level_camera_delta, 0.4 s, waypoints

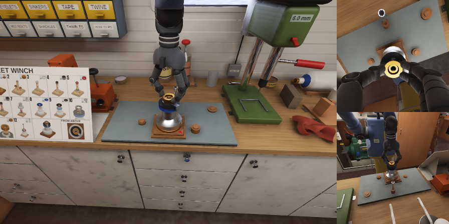R 1 310 484, -1 100 1, 88 1 -47, 36, tips 0 -30 176, 15 28 178, -15 29 178. Camera 499, 0 63 77, 100 0 0

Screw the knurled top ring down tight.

R502499500500593500485t500524492i500483494m500482495
